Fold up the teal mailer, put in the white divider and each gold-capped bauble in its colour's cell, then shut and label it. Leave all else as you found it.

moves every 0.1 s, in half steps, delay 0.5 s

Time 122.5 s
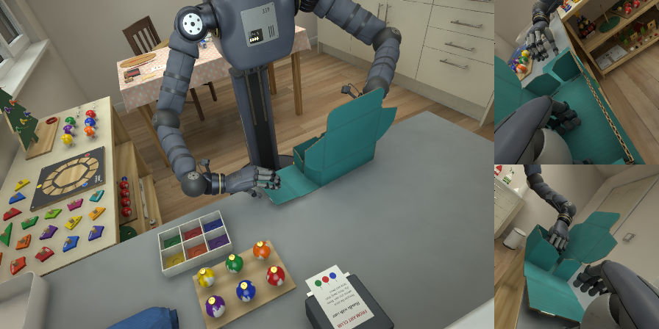C540 R487652398562578508577437510061t515510625i521585626m504586625r488586621l472588609e406617458 L553657433500600499587500550050t515485624i521421625m504421625r487420621l472418609e610601513

R500506500502502489500
R501506498501502491500t501496500 Li500498499
R501506498502502489500
R501506498502502489500t501495500
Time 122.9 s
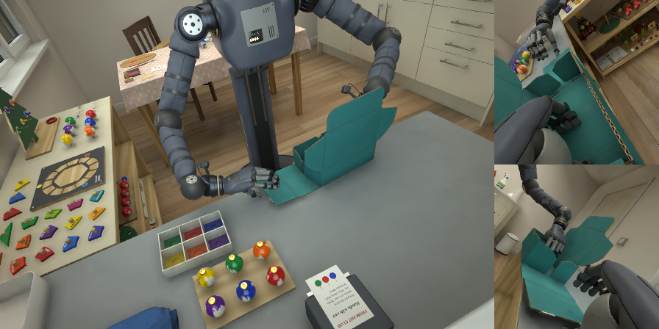C540 R487652398567573507573432509061t515509624i521585626m504586625r488586621l472588609e407619459 L553657433499600499587501550049t515485625i521421626m504421625r487420621l472418609e610601513

R502506501504502491500 Lt501498500i500501500
R508506503503502492500e501504506
R514506505t501494500
R519506508501502498500
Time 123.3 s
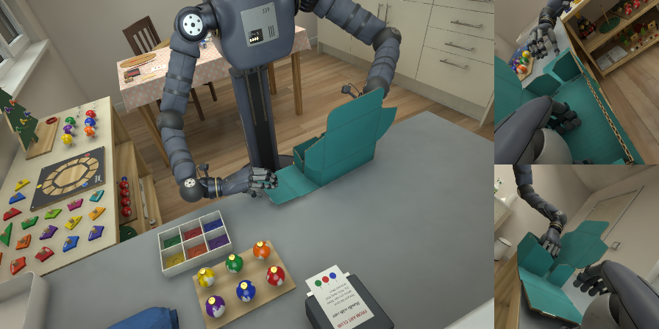C540 R486651398573568507568427507061t515510624i521585626m504586625r488586621l472588609e408620460 L553657433500600499587501550050t515485625i521420626m504421625r487420621l472418609e610601513

R522508510
R524506511t501494500 Lt501498500
R524504511 L502526504
R522498510501500503500 Li501502500
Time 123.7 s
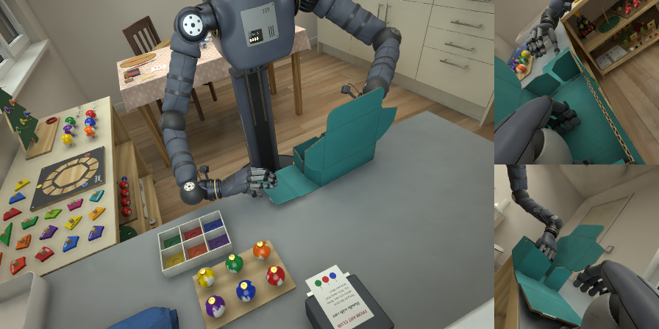C540 R487651399577564506563423506061t515510624i521585626m504586625r488586621l472588609e409621461 L552657433500600499587500550050t515486624i521420625m504421625r487420621l472418609e610601513

R517492507500500507500t501494500
R513488506501500510500 Lt501498501
R511486505500500507500t502499500 L501526506
R508490503t502501500 Lt501497501
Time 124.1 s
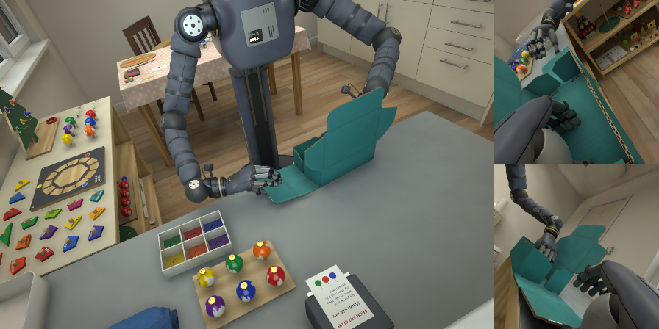C540 R491651401577563506563423505061t515509624i521585626m504586625r488586621l472588609e410622463 L552657433500600499587501550051t515486624i521420625m504421625r487420621l472418609e610601513

Rt502503501
Rt502504501 Li499501500
Rt502505501
Rt502505500
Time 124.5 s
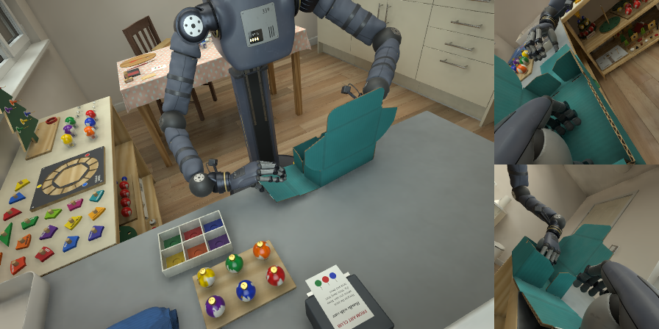C540 R494649403574567506567426506068t514502624i521585626m504586625r488586621l472588609e408622463 L552657433500600499587501550051t515486624i522420625m504421625r487420621l472418609e610601513

Rt502505500 Lt501496500
Rt502504500
hold
hold
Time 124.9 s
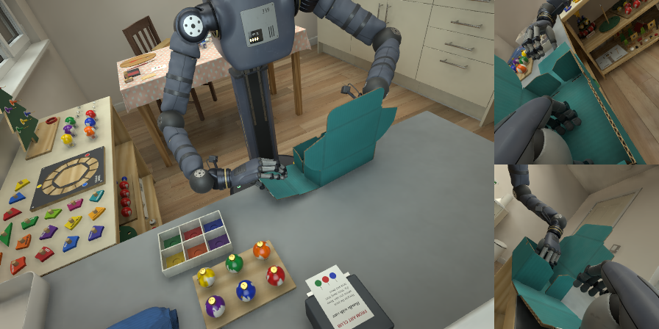C540 R494648403573568506568427506066t515504625i521585626m504586625r488586621l472588609e407621463 L552657433500600499587500550051t515486624i521421625m504421625r487420621l472418609e610601513

R510480507500500517500 Li500501501
R520456516499502533500 Lt501496501
R533440527496506541500
R546438536497510544500t500501500 Li500501500
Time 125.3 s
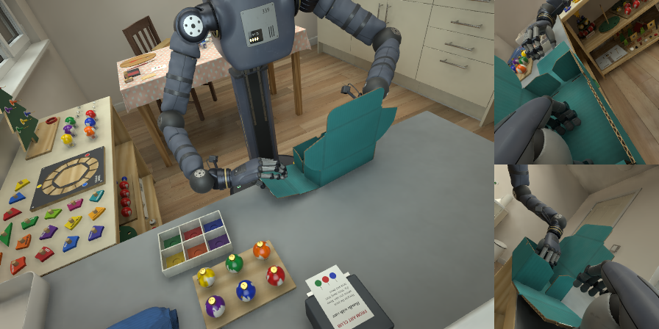C540 R494648403573568506567426506062t516509625i521585626m504586625r488586621l472588609e407621463 L552657433500600499587500549051t515486624i521421625m504421625r487420621l472418609e610601513

R558440539500516543500 Lt501495500
R570448540502522540500
R577458543503524536500t500500499
R580468542503526531500
